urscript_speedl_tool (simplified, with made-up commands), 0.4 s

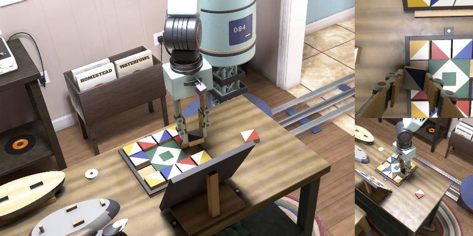R -29 862 1042, 1 100 2, -94 2 -34, 47. Camera 944, -6 61 79, 100 9 0

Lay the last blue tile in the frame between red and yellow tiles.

speedl(in_tool([0.023, 0.027, 0.025, 0.00, 0.00, -0.33]), a=5)
rq_move(195)
